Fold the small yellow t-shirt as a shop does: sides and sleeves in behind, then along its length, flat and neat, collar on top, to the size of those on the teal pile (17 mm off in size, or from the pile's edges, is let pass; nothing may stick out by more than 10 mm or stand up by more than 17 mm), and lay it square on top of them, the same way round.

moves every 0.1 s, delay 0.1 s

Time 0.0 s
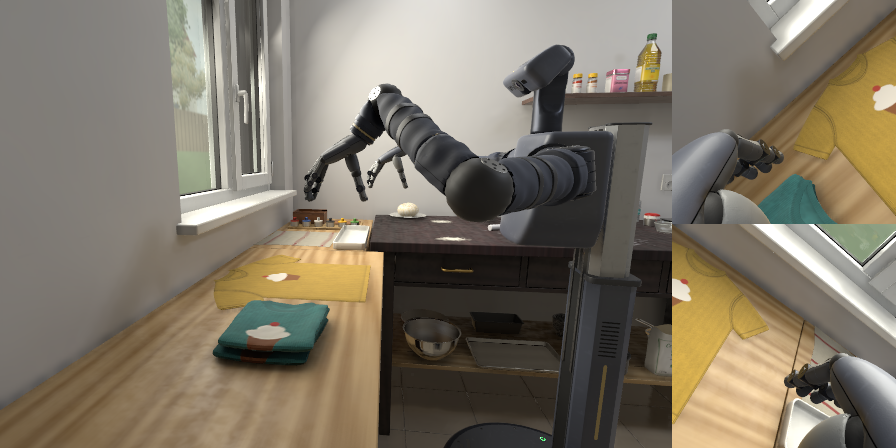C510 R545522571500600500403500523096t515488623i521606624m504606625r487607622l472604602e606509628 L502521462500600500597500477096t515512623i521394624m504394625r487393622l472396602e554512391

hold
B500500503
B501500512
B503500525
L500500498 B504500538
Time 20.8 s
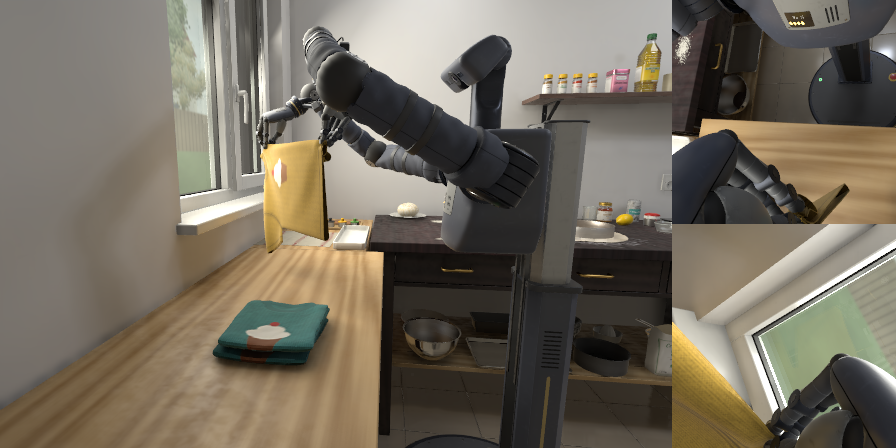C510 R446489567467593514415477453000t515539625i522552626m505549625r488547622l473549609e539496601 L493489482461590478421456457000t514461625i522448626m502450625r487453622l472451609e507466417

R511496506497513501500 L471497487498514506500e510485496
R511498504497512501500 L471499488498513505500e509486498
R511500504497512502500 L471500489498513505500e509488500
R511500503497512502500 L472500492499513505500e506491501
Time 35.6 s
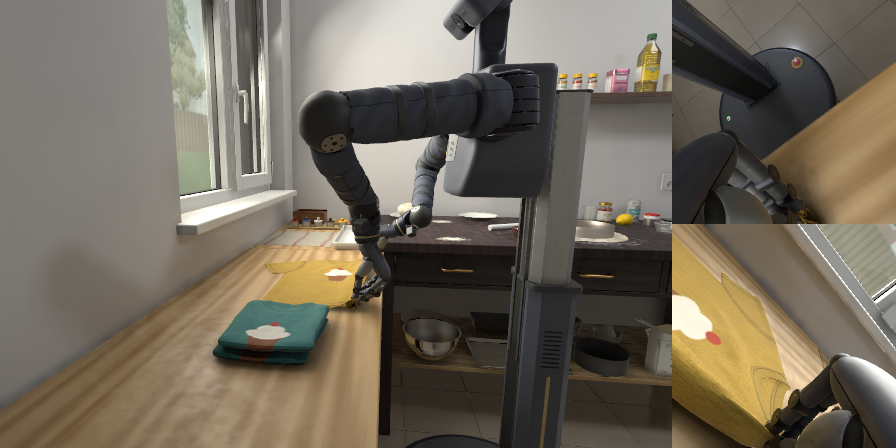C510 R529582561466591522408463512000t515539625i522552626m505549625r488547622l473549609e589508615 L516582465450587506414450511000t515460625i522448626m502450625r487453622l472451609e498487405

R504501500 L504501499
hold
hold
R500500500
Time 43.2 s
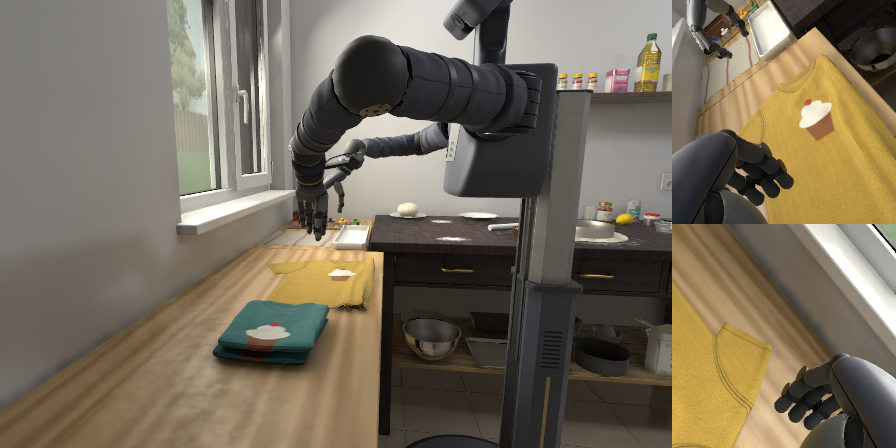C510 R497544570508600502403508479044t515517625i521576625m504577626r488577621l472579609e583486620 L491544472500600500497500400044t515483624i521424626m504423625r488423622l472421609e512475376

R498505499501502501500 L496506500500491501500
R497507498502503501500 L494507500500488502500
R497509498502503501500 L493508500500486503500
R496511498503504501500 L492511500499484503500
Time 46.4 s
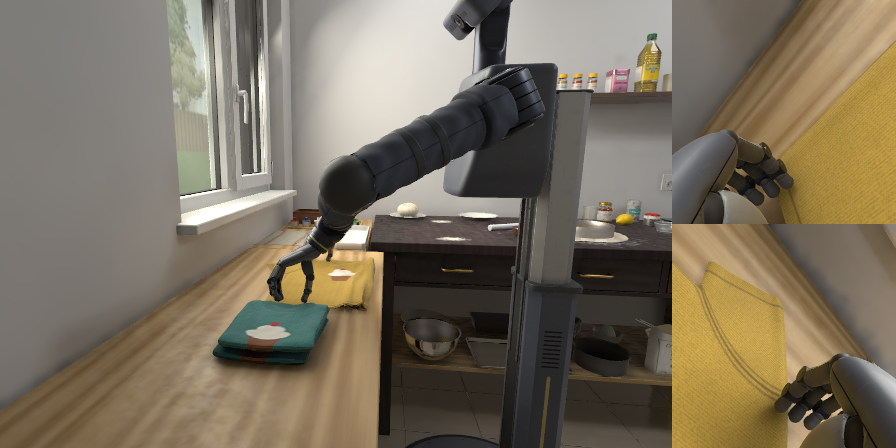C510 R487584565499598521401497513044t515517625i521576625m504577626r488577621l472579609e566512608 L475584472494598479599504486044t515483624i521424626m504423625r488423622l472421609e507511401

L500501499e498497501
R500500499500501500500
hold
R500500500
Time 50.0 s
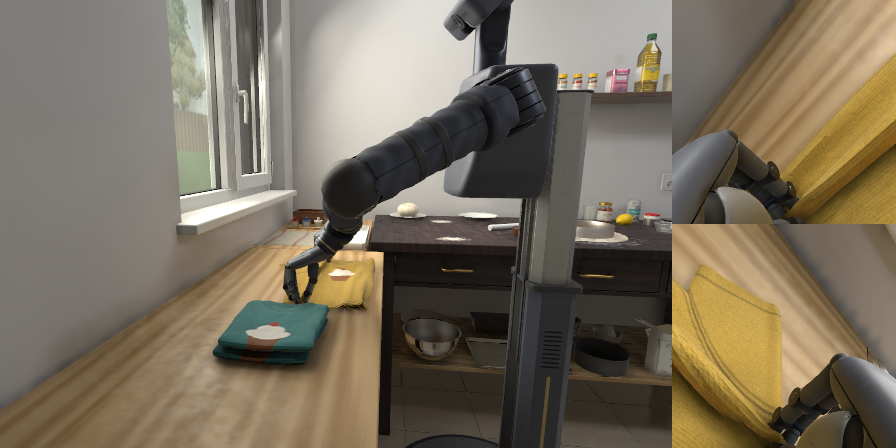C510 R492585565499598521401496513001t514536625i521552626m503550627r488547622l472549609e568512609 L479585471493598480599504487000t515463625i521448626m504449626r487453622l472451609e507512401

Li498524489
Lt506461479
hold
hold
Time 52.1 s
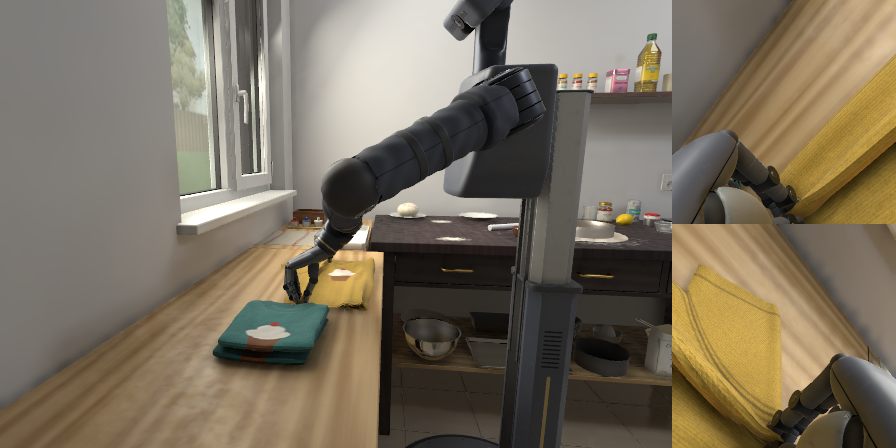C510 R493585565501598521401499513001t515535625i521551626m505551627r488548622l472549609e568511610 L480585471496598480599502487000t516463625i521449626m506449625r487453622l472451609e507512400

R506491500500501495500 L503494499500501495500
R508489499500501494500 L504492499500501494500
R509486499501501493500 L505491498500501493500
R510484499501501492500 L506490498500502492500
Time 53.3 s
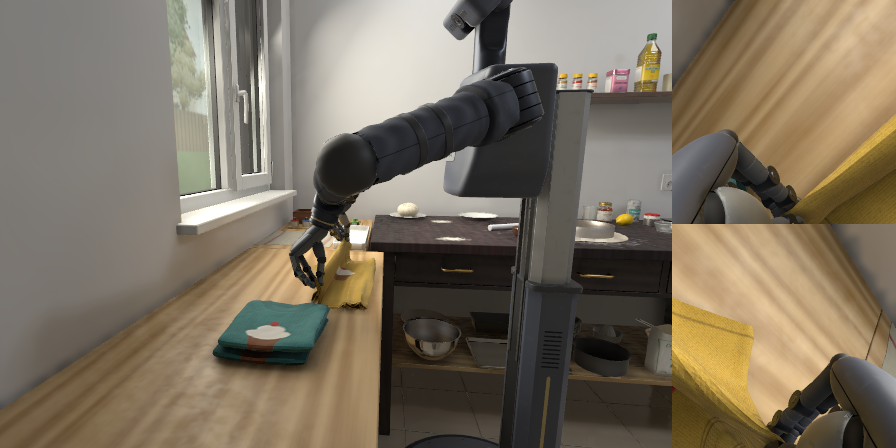C510 R509566563537591520408532521000t515535625i521551626m505551627r488547622l472549609e565503612 L490573470528594480592468479000t516463625i521449626m506449625r487453622l472451609e506502395

R514484497501502493500 L508491499501502493500
R514484498501502494500 L508491500501502494500
R514484497501503494500 L508491500501503494500
R514484498501503494500 L507492500501503494500
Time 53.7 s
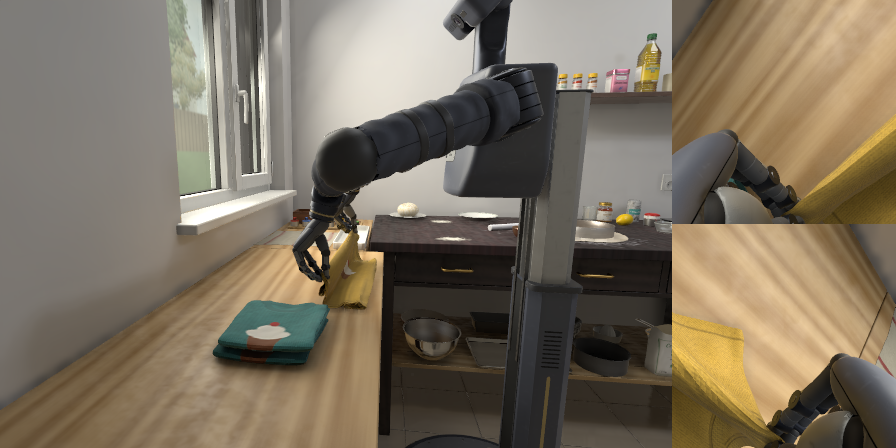C510 R516558562546587520412541525000t515535625i521551626m505551627r488547622l472549609e564501612 L494568469536591479588459475000t516463625i521449626m506449625r487453622l472451609e506501393

R513484497502503494500e494493501 L507493500502503495500
R513484497502503495500 L507493499502503495500
R513484497502502495500 L507493499501503495500
R513485497502502496500 L506493500501502496500
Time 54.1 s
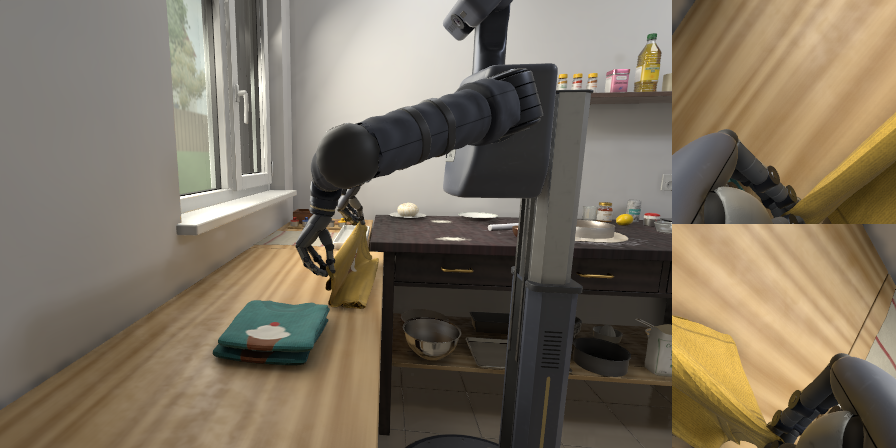C510 R522551561553583520416546529000t515535625i521551626m505551627r488547622l472549609e561499612 L497565469542588480583454470000t516463625i521449626m506449625r487453622l472451609e506499391

R511487498501502497500 L505494501501502497500
R509490499501502497500e496492500 L505496500502502497500
R507492499501502497500e495491500 L504497500
R505493498501502498500e496493500 L503498500501501499500
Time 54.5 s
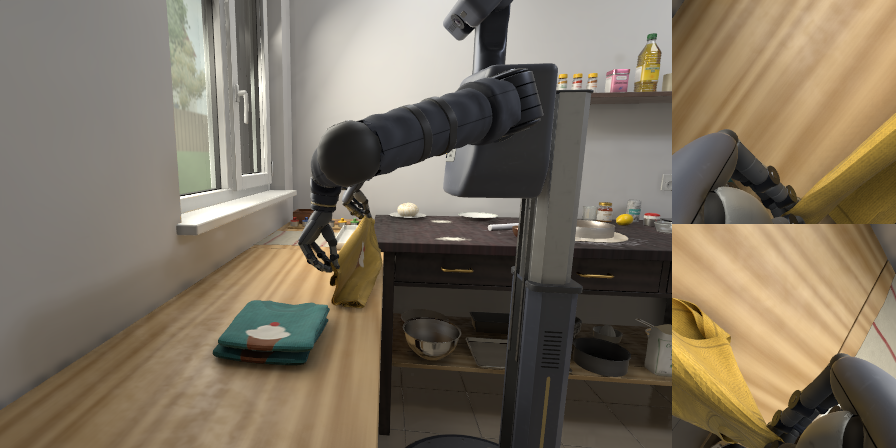C510 R526547560556580520419549533000t515535625i521551626m505551627r488547622l472549609e560496612 L499563470545587481581451467000t516463625i521449626m506449625r487453622l472451609e507499390

R504495498501501499500e497493501 L501498500
R502497499e497494500 L501499500500501499500
R501499500
L500499500500500500500
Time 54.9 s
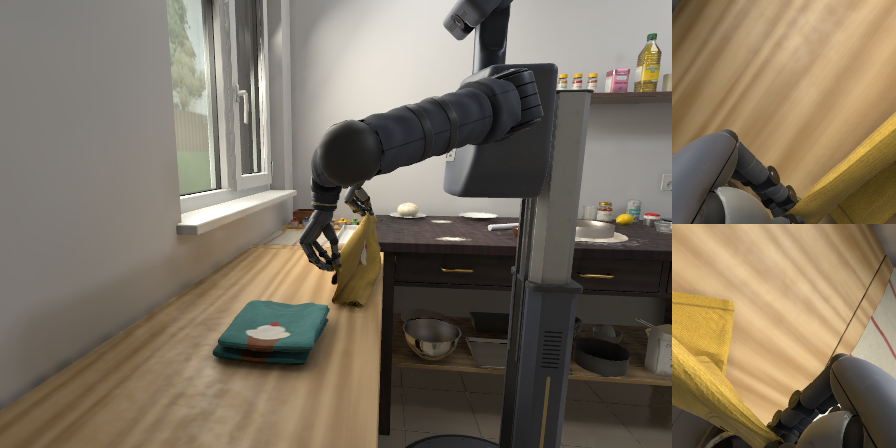C510 R527545560557580520420549534000t515535625i521551626m505551627r488547622l472549609e559494612 L500563470546587480580450466000t516463625i521449626m506449625r487453622l472451609e506499390

hold
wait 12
R500501500 L500501500
R500503501e500496501 L499502500
R498505501499500500500e500494501 L498503500499500500500
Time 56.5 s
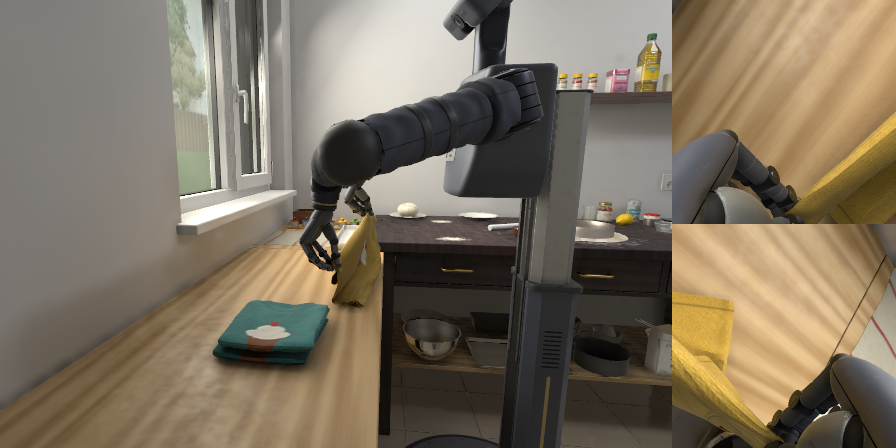C510 R527546560557579520420549534000t515535625i521551626m505551627r488547622l472549609e559494612 L499563470545587481580451466000t516463625i521449626m506449625r487453622l472451609e507499390

R494506501499499500500e500496502 L497503499499499500500
R490506502499498500500e497497499 L496504499499498500500
R487505502500497500500e495500498 L496504499500497500500
R486505502500497500500 L496505500500497500500
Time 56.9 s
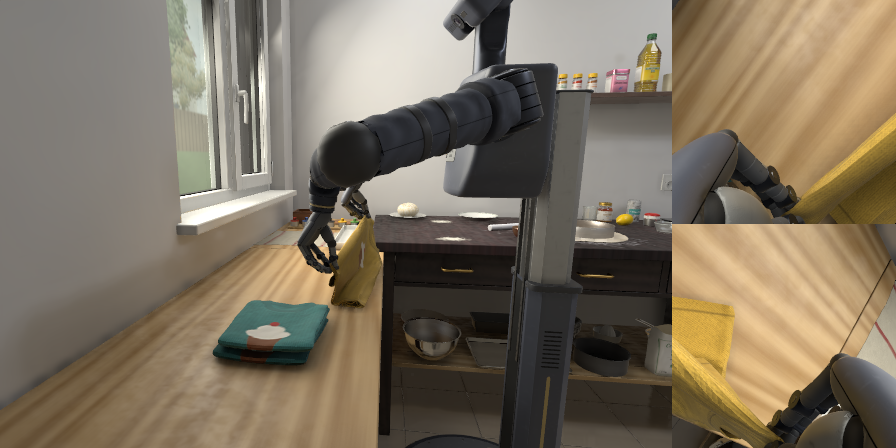C510 R523548561557580520419550531000t515535625i521551626m505551627r488547622l472549609e558492612 L498564469546587481581450469000t516463625i521449626m506449625r487453622l472451609e506499391

R486506502499497500500 L495505500499497500500
R488507503499498500500 L496505500499498500500
R489509503499498501500 L496504500499498501500
R490510502498498501500 L496505500498498501500e498498503
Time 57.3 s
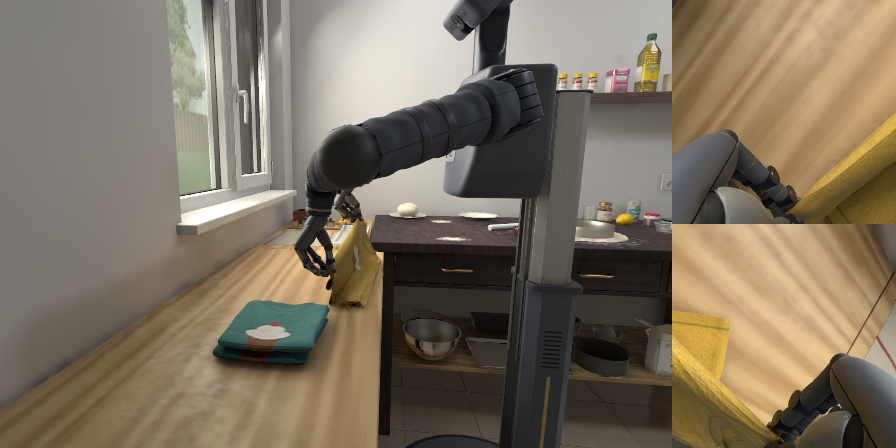C510 R518551562556580521418550528000t515535625i521551626m505551627r488547622l472549609e556494611 L496567470546587482582450473000t516463625i521449626m506449625r487453622l472451609e506500392

R490511502498498501500 L496505499498498501500
R492511502498498501500 L496504500498498501500
R494510501498498501500 L497504500498499501500
R495508501
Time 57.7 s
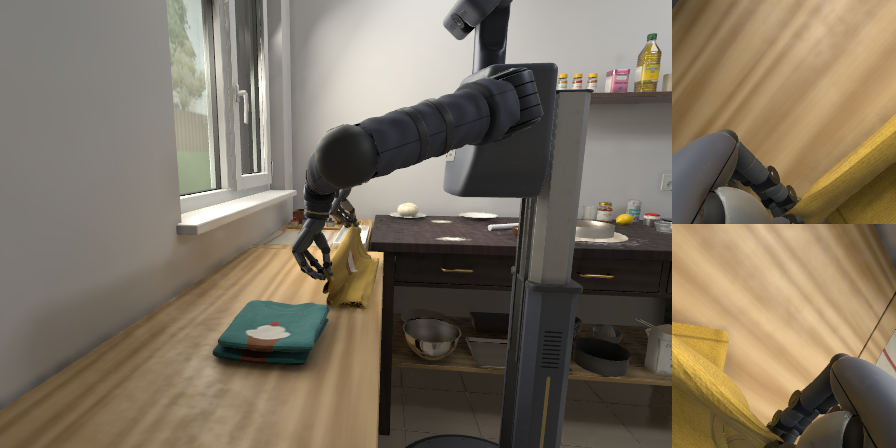C510 R514556562554581521417550524000t515535625i521551626m505551627r488547622l472549609e557495611 L494569469546587480584451476000t516463625i521449626m506449625r487453622l472451609e505500394

R498505501499500501500 L499501499499499500500
R499502500
R500500500
L501500500
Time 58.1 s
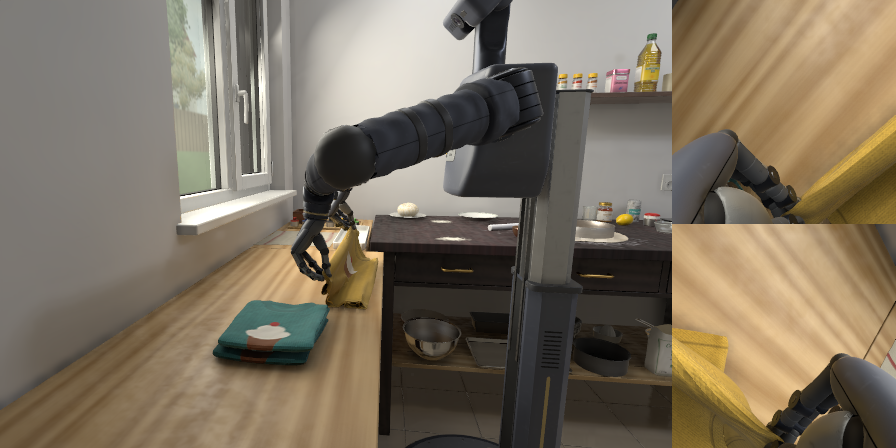C510 R513558562554582520416549523000t515535625i521551626m505551627r488547622l472549609e557495611 L494569469546587480584450478000t516463625i521449626m506449625r487453622l472451609e505500394

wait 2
L500500500
hold
R500500500
R498501500500499500500 L499500500
R496503500 L498501500
R495506501499499500500 L497502500499499500500
R492509502498499500500 L496504500498499501500
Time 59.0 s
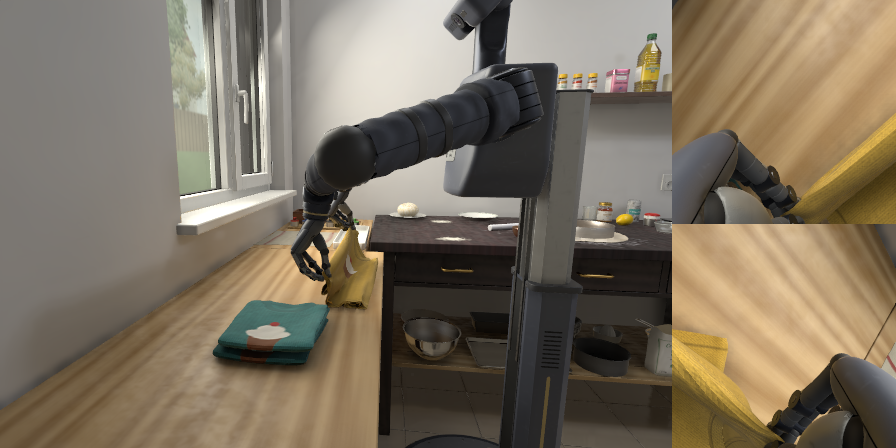C510 R512558563554582520416549522000t515535625i521551626m505551627r488547622l472549609e557496610 L493569469546587480584450478000t516463625i521449626m506449625r487453622l472451609e505500395

R489511502498498500500 L494505500498499501500
R488513502498498500500 L493505500498498500500
R487514502498498501500 L492506501497498500500
R487514502497499501500 L492507501497498500500
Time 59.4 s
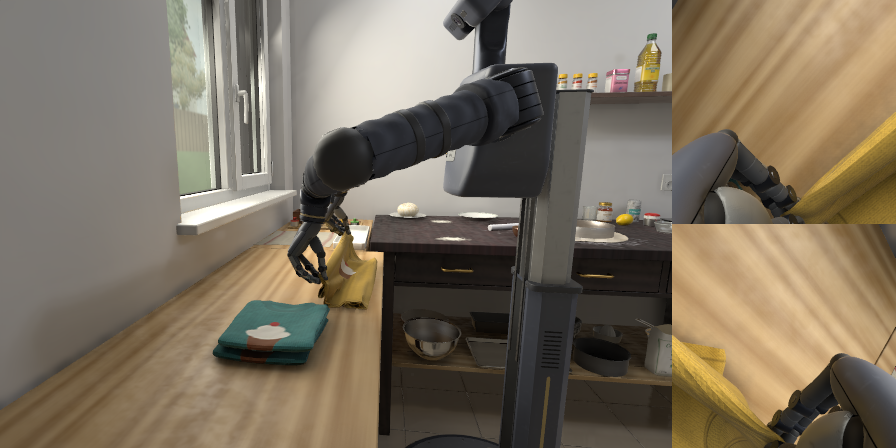C510 R507564563553583519415550518000t515535625i521551626m505551627r488547622l472549609e555498609 L491571469546586478585450482000t516463625i521449626m506449625r487453622l472451609e504501397

R487514502497499500500 L492507501
R487514503498498500500 L492507501498499501500
R487514502498498501500 L492508501498499501500
R487514501498499501500 L491508500498498501500
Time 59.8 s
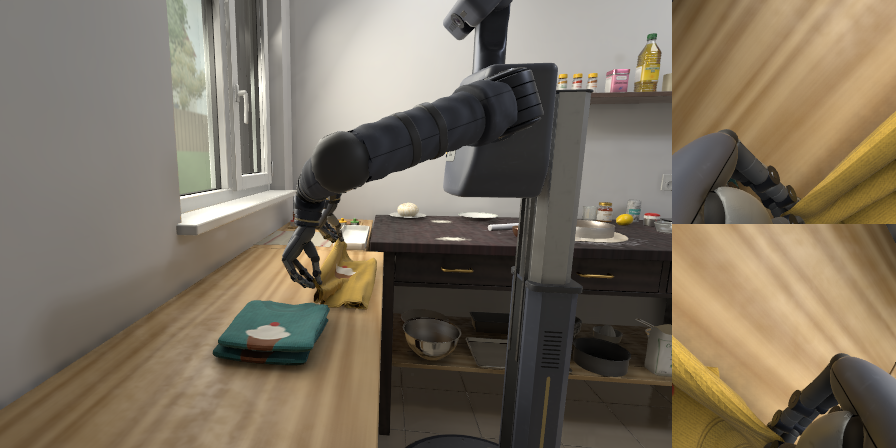C510 R501570565553583517415551515000t515535625i521551626m505551627r488547622l472549609e554500608 L487575470546586476585450485000t516463625i521449626m506449625r487453622l472451609e503503401

R488514502498499501500 L491508501
R488515502 L491509501498499500500
R488515502 L490510501
R489514502499500500500 L489511501499500500500
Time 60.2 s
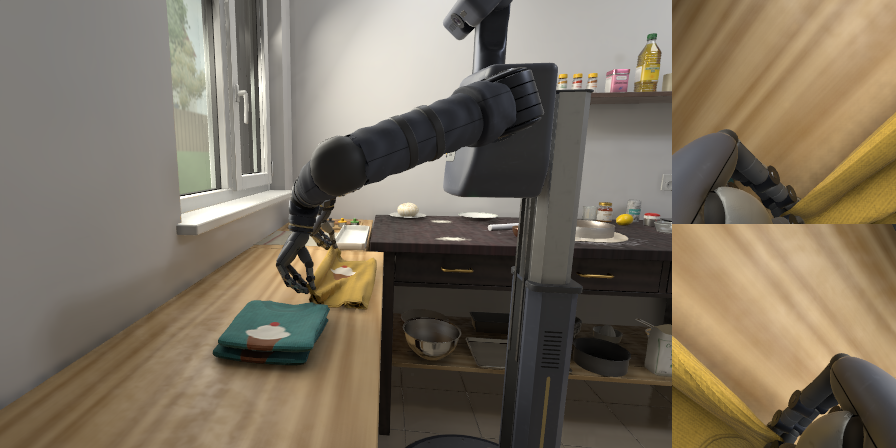C510 R496576565552584516414550512000t515535625i521551626m505551627r488547622l472549609e551503605 L483578470546585475586450488000t515463625i521449626m506449625r487453622l472451609e503504404

R489513501 L489510501
R491512501499500501500 L491509501499500501500
R493509501499500501500 L492507501
R495506501 L494505501499500500500
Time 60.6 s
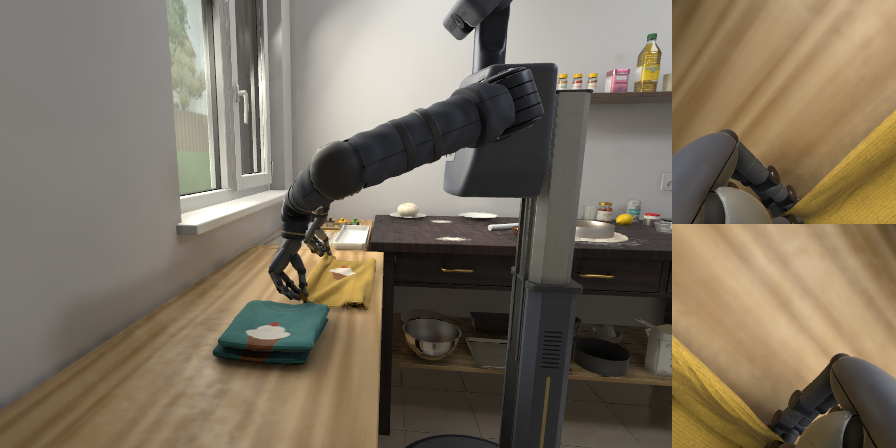C510 R492582566551585515414550512000t515535625i521551626m505551627r488547622l472549609e549506603 L479583471546585474586450488000t515463625i521449626m506449625r487453622l472451609e503506407

R496504500 L496502500
R498503500 L499501500
hold
L500500500
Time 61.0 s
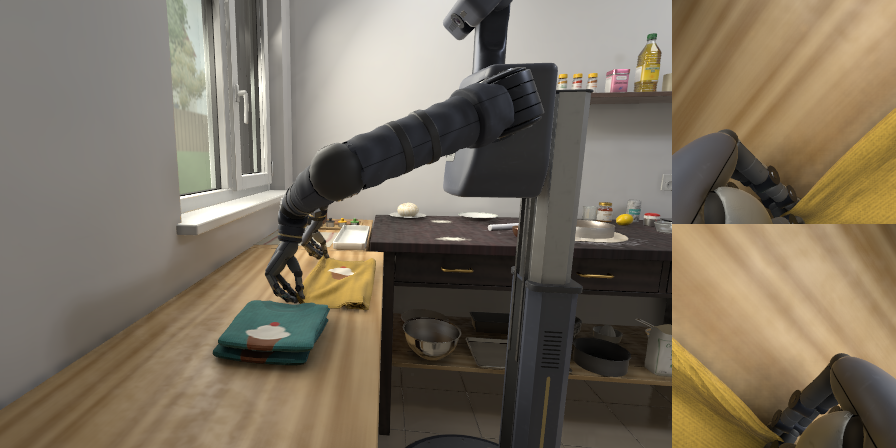C510 R490584566551585514414550511000t515535625i521551626m505551627r488547622l472549609e549506602 L477584471546585473586450489000t515463625i521449626m506449625r487453622l472451609e502506408

hold
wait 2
R500500501 L500500501
hold
R500500501 L500500502
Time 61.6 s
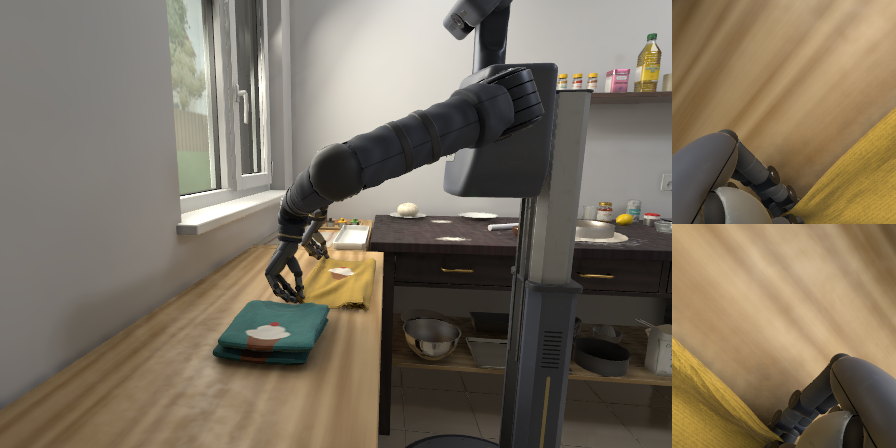C510 R490584566551585514414550512000t515535625i521551626m505551627r488547622l472549609e549506602 L477584471546585473586450489000t515463625i521449626m506449625r487453622l472451609e502506408

R500500502 L501500503
Re500496502 L501500503
hold
R500499500 L500500501
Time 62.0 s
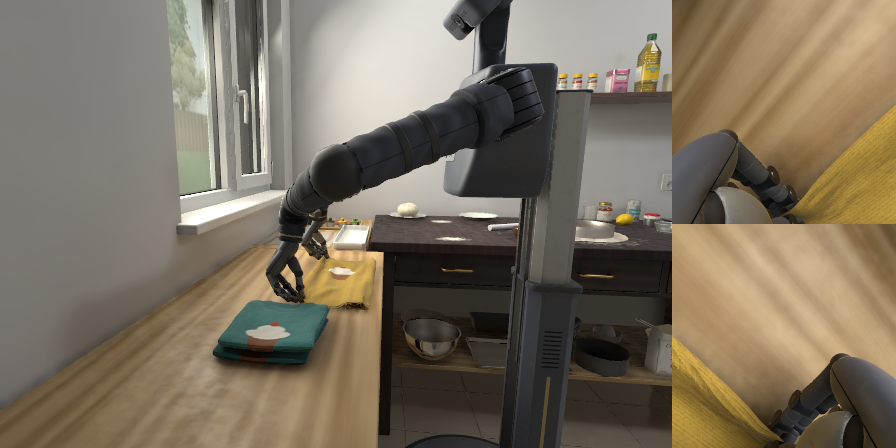C510 R490584567551585514414550512000t515535625i521551626m505551627r488547622l472549609e549505602 L477584472546585473586450489000t515463625i521449626m506449625r487453622l472451609e502507409

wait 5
Rt505539480i498479490m500487492r500501500l500501500 Lt504463481i497521490m499509495r500499500l500499500
Rt503523490i499493496m499499496r499509501l498509501 Lt502478490i499507496m498499498r499491501l498492501
Rt500495499i500514501m499514499r499519501l498521502 Lt500505498i500486500m498485500r499480501l498479502
Rt500479500i500525500m499528501r499525500l500528500 Lt499522500i499474499m498475500r499471501l500473500
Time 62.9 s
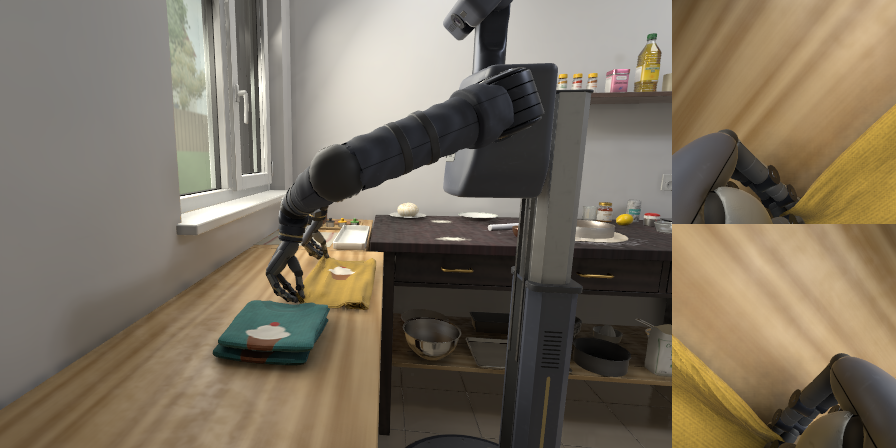C510 R490583567551585514414550512001t515537625i521553626m504553626r487553622l471554610e549505602 L477584473546585473586450489000t515461624i522447626m505447625r487448622l471446610e502507409

Rt500475500i500525499m500524499r501519500 Lt500527501i499475499m499477500r501481499
Rt500482500m500514499r501509499l502508499 Lt500520501i499481499
Rt500494499i500515499m500507498r501507499l501505499 Lt500507500i500484500m500493500r501495499l501494499
Ri500513500 Lt500501500i500485501m500496501
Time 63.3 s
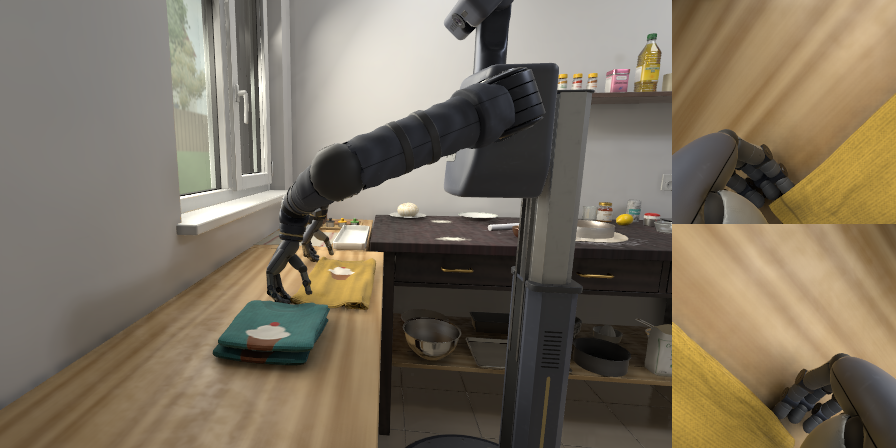C510 R490583567551585514414550512045t515515624i521572624m504577625r488574622l472577610e549505603 L478583473546585473586450489044t515485624i520428624m504423625r487425622l472422610e502506409

Rt500501500i501513500 Lt500499500i500485501m500496501
Ri501513501 Li500485501
Ri501514502m500501501 Li501484501
Ri501514502m500500501 L497503499i501483502
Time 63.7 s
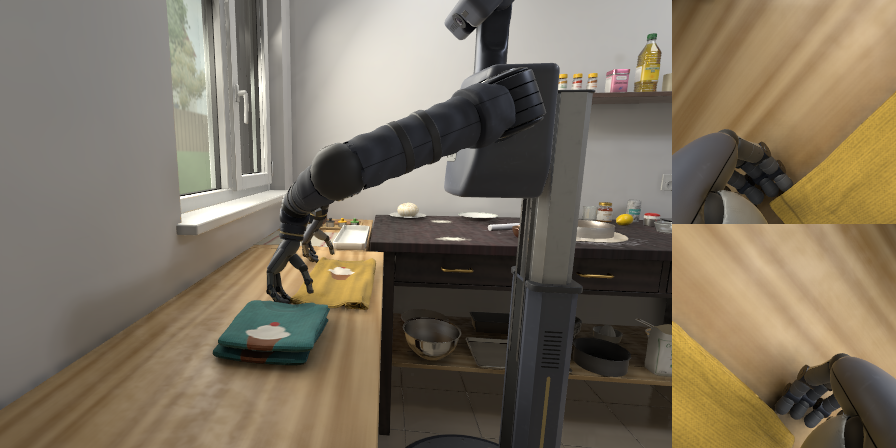C510 R491583567551585514414549512047t515515624i521575623m504580624r488579622l472581609e549505603 L478583473545585473586450489046t515485624i520426624m504422625r488421622l472419609e502506409

R498503501i501515501m500499500 Lm501497501
R497502501i501515501m500498500 L496503500i501483501m501499500
R496502501i501516501 L496503500i501482501m500501500
R496502501i501515501 L496502500i501482501m500502500e498496502
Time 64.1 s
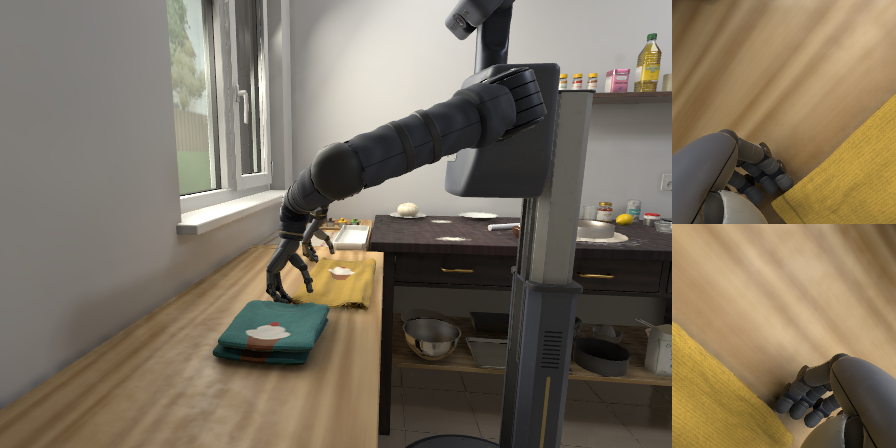C510 R490582567551585514414549511048t515515624i521577625m504579625r488579622l472581609e549505603 L478582473545585473586451489048t515485624i521425625m505419626r488421622l472419609e502506409

R497502501 L496502500i502482500
R497502501i501514500 L496503499i502483500
Ri501513500 L496503500
R496502501i501512500 L495502500i501484499
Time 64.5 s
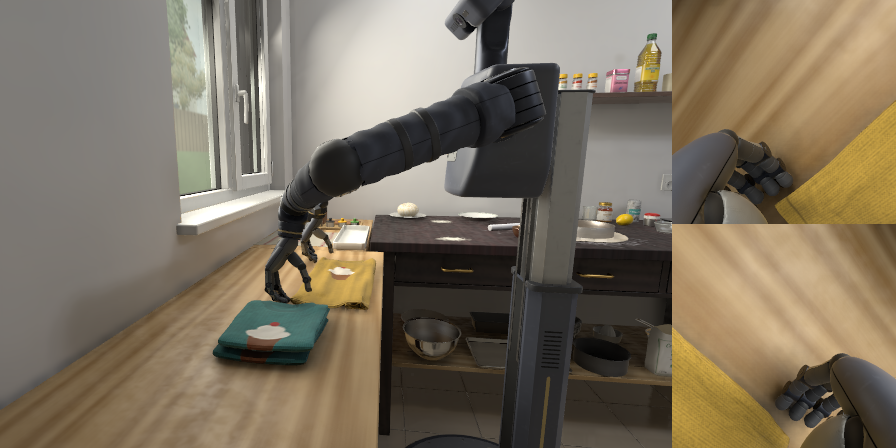C510 R489581567551585514414549511049t515515624i521580626m504578625r488579622l472581609e548505603 L477582473545585473586450488049t515485624i521421626m504421626r488421622l472419609e501505410

R495500501500500500500i501511500 L494500500500500501500
R494498501500500501500i501509500 L493499500
R493497501500500501500 L493497501500500501500i501490500
R493494501500500502500i500503500 L493494501500500502500i500494500
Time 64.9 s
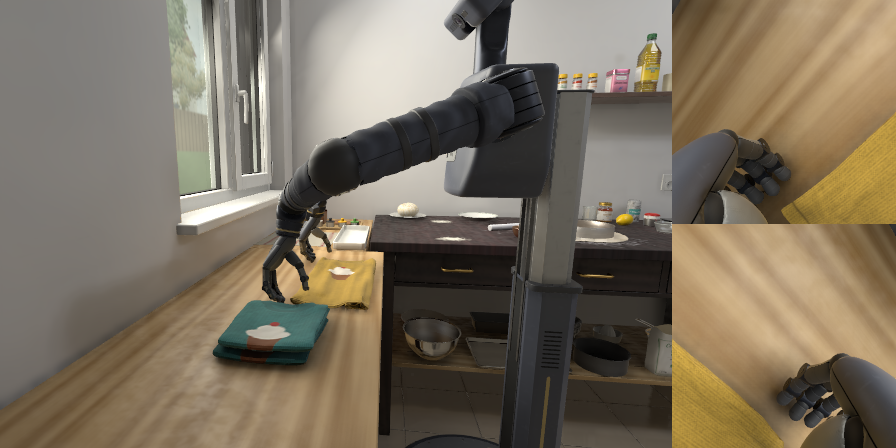C510 R487580567550586514413548511052t515515624i522587626m504578625r488579622l472581609e548504602 L475581473544586473587452488053t515485624i522413625m504421626r488421622l472419609e501504410

R494491500500500503500i499497500 L494491501500500503500i500499500
R496489500500500503500i499491500 L496489501500500503500i499509500
R498488500501499504500i499490499 L499488502500500504500i499512500
R500487500500498505500 L501487502501502505500i499510500
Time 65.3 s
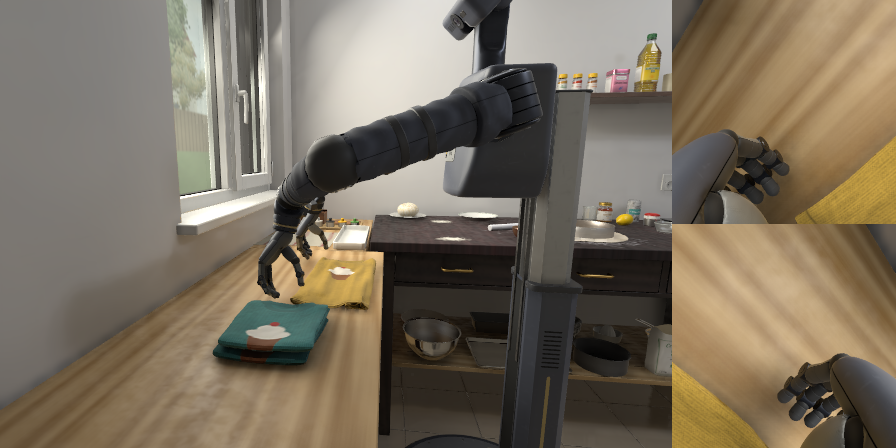C510 R485577567546588515411545511050t515515624i521583626m504578625r488579622l472581609e548503604 L472577474540588473589455488052t515485624i521414626m504421626r488421622l472419609e501502409

R501486499499496505500i500497500 L503486501502504505500i500506500
R502485499499493506500 L506485501503507505500
R502484498498491507500 L507484501504509506500
R502483499497489507500 L509483502505512507500
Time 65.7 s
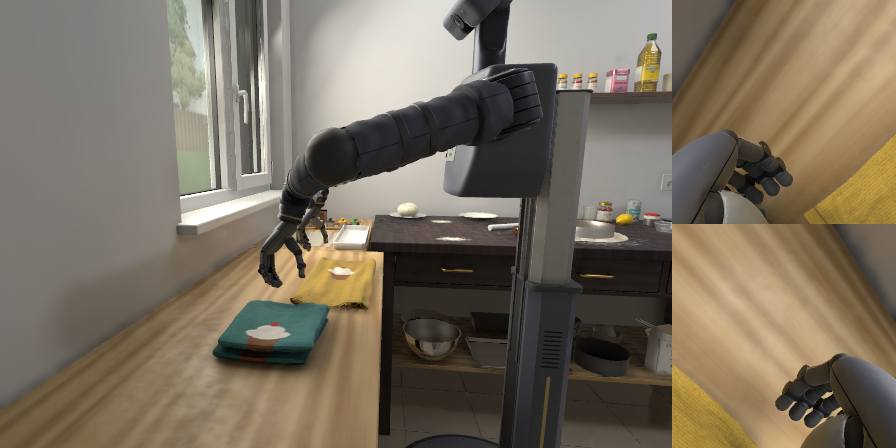C510 R485571567537591517407537504048t515515624i521579626m504578625r488579622l472581609e553500607 L473571474531591474591463480048t515485624i521422626m504421626r488421622l472419609e501499404

R502483499496487507500 L510483501506513506500
R502483498495486507500 L510483501506514505500
R502484498495486507500 L510484501506514505500e505491482
R502485499495486506500 L510485501506514504500e505490483
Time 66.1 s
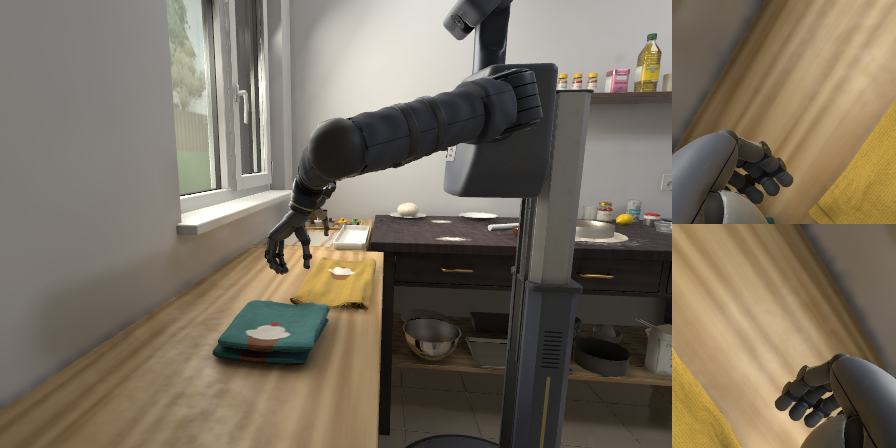C510 R485563566523596517405526483048t515515624i521578626m504578625r488579622l472581609e560496612 L477563475518596477588474459048t515485624i521422626m504421626r488421622l472419609e503496396

R502487499496485505500 L511487501505515503500
R502487499496486504500 L510488501505515503500
R502488499496486503500 L510488500505514503500
R502488499496485503500 L511488500505514502500
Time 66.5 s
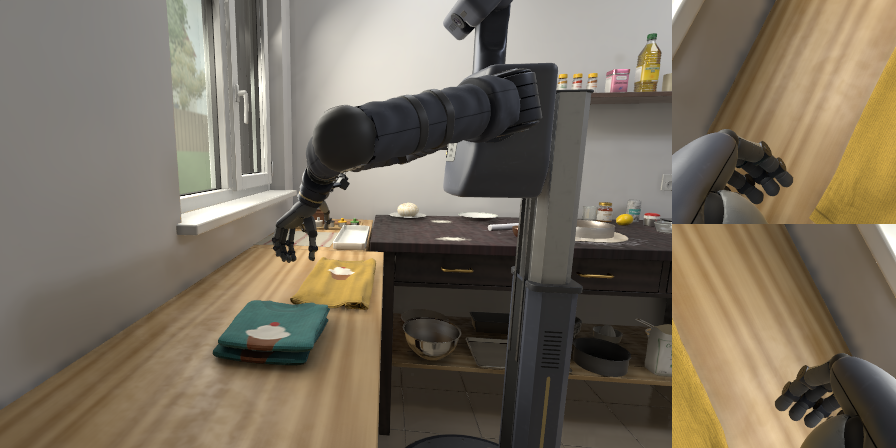C510 R486558566513598515409518462048t515515624i521578626m504578625r488579622l472581609e566493615 L481558476508598482578483439048t515485624i521422626m504421626r488421622l472419609e506493389

R502488499496485503500 L512488500504515501500
R503488498495485503500 L513489500504516501500
R503489499495484502500 L513489500505516501500
R504490499496483501500 L514489500505517501500
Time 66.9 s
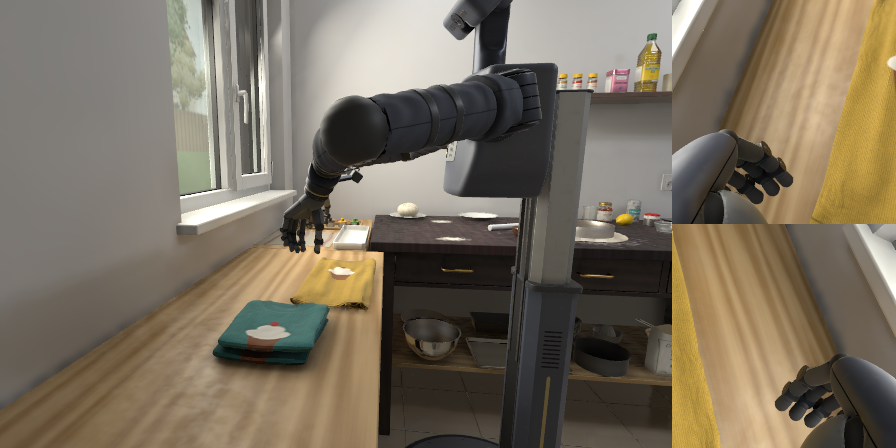C510 R486553565505599511420511441048t515515624i521578626m504578625r488579622l472581609e569491617 L486553476502599487562489422048t515485624i521422626m504421626r488421622l472419609e509491382

R504490499496482502500 L514489500504517500500
R504490499496482501500 L514490500504518499500
R504490499496482501500e499496500 L515491500504518499500e505489490
R503491498496482501500 L515491500504518500500
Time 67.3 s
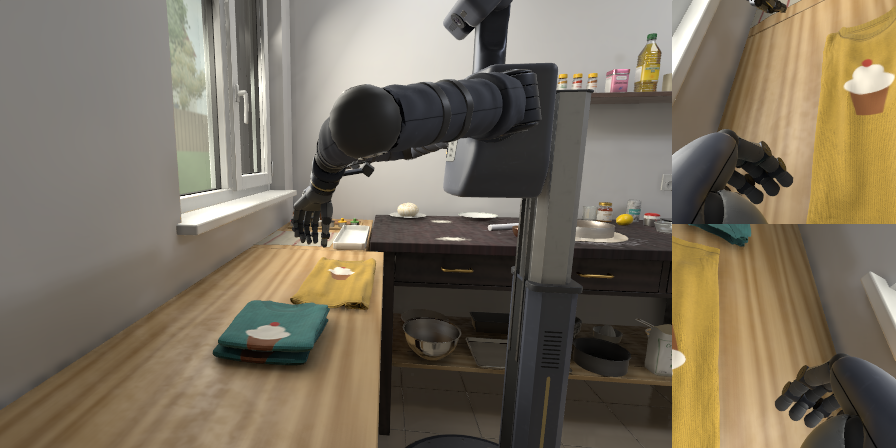C510 R488548564501600506438505422048t515515624i521578626m504578625r488579622l472581609e570490617 L492548476499600494539494408048t515485624i521422626m504421626r488421622l472419609e512487377

R504492498497483500500 L514492499503517499500
R503494498497484499500 L513493500503515499500
R503495499498486500500 L511495500502513499500
R502496499499489500500 L509496500501511499500
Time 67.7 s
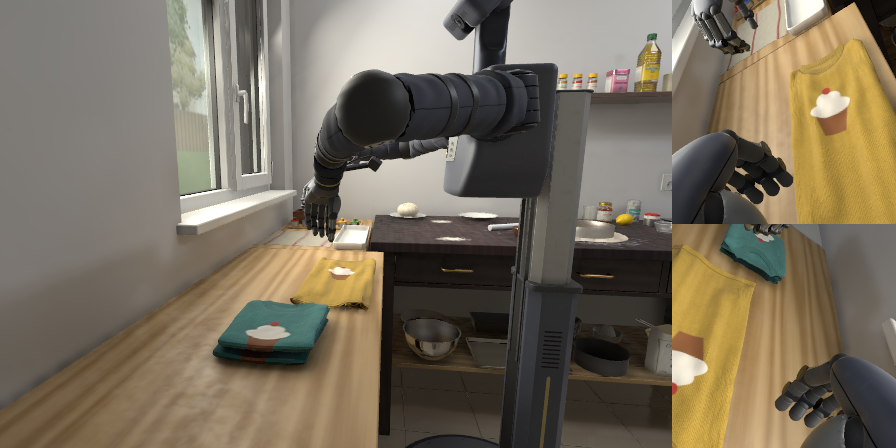C510 R489545564500600501459501409048t515515624i521578626m504578625r488579622l472581609e568490616 L498545476499600499516499401048t515485624i521422626m504421626r488421622l472419609e514485375

R502497499499492500500 L507497500501508499500
R501498500499495499500 L504498500501505499500
R501499500500497499500 L503499500500503500500
hold
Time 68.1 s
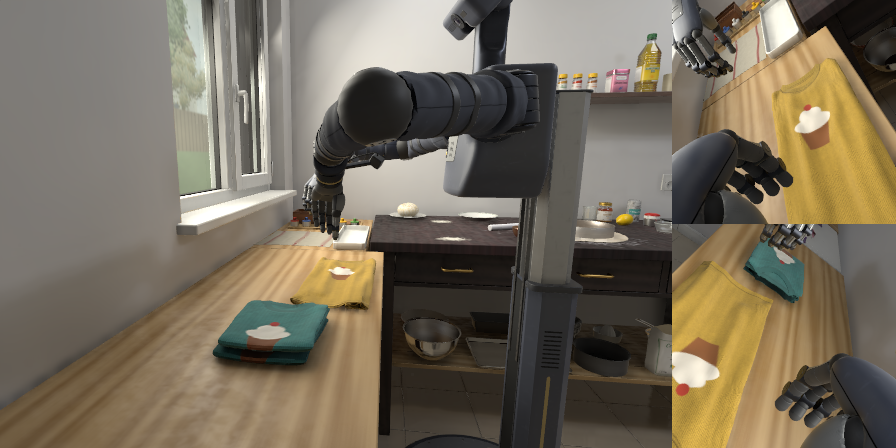C510 R490544563500600500469500405048t515515624i521578626m504578625r488579622l472581609e567491616 L501544476500600500505500400048t515485624i521422626m504421626r488421622l472419609e514485375

hold
R500501498500500500500 L501501502
R500502495 L503502505500501500500
R500503490500499500500 L505503510500502500500
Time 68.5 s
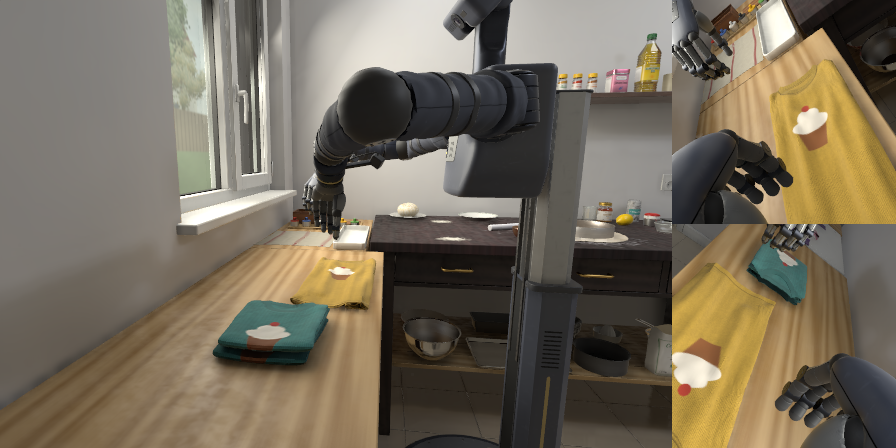C510 R490544563500600500470500405048t515515624i521578626m504578625r488579622l472581609e566491616 L501544477500600500504500400048t515485624i521422626m504421626r488421622l472419609e513485376

R500505485500498500500 L507505515500502500500
R499507479500497500500 L511507521500502500500
R498509476500497500500 L513509525500503500500
R498511475500497500500 L514511527500504500500
